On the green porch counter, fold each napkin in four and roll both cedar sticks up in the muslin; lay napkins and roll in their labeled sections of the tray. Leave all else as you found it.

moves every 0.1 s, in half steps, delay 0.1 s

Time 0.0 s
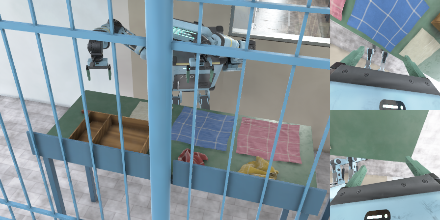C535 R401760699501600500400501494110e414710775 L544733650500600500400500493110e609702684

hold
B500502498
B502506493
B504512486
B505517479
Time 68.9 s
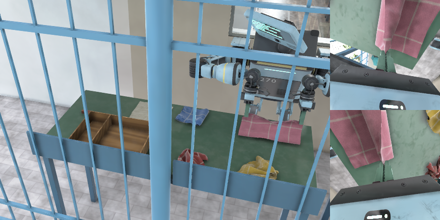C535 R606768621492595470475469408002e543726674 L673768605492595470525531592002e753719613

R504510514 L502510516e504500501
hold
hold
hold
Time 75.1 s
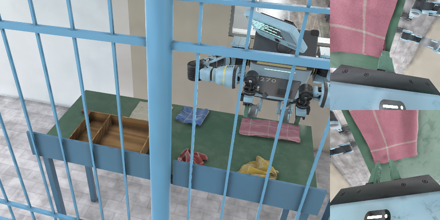C535 R609779638497599486474486405024e541731677 L679788631503599510526490596000e753731612

L501484506
L501480504
L500478502
hold
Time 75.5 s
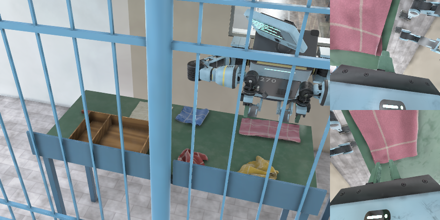C535 R609779638497599486474486405024e541731677 L680785633503599510526490596000e753730612

L500494500
hold
hold
R498496502504508499500 L494490491498508502510
R496492503508516497503 L489480483496518503500
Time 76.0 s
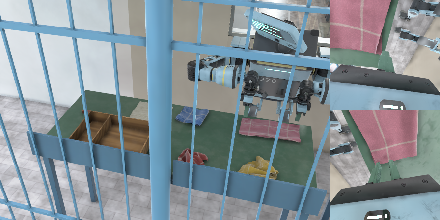C535 R609779638497599486474486405024e541731677 L680783633503599510526490596000e753729612

R496490503508522497500 L485474480494522503500
R494490503508522497500 L483474480492522503505e488476498
R496490503510524496500 L483474480492524503500e488476498
R496490503510524496503 L478476479494524503505
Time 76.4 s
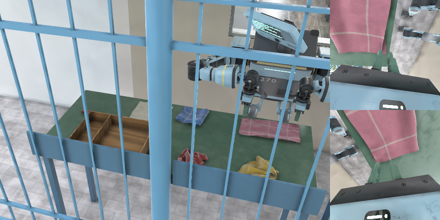C535 R609777638497600492460492409027e541731676 L677778629502600506540494591015e751726611

R499494504510526496500 L476484477494524503500
R499494504507526495500 L474488478492526503504
R500498502504528497500e498492502 L470496478496530503500
R500500500502532498505 L464498477498532502505
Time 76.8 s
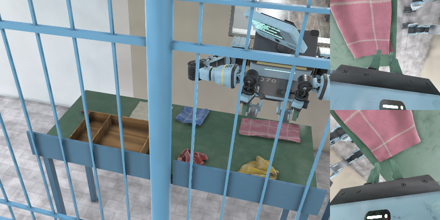C535 R608775639499600499443499418030e541730676 L672774624501600501557499582024e747723611

R502500502500534500500 L458500476500532500500
R500502502498534500500 L454500475500534500505
R500500502498534500500 L447500474500536500500
R503502504498536498505 L443502472500536500505
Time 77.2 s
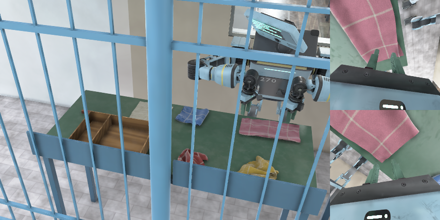C535 R608775639500600499425499434035e541729676 L663774619500600501575499566034e739724609

R505502505498538498500 L439502473500536500500
R503502504500538500500 L435500474500536502504
R503500504500536500500 L432500478500538502500
R503502504498536498504 L432500480500538502505
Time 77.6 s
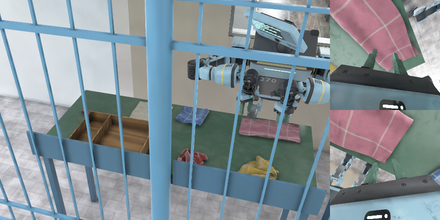C535 R609776640500600498409499458040e541730676 L650774613501600501590499543043e726725608

R503502504498536498500e498492502 L431500485500536500500e431498509
R503502504500534500500 L431500488498534500504e435494512
R503502504500532500500 L434500492498534502500e439496514
R504502501498530500500 L441500495500530502500
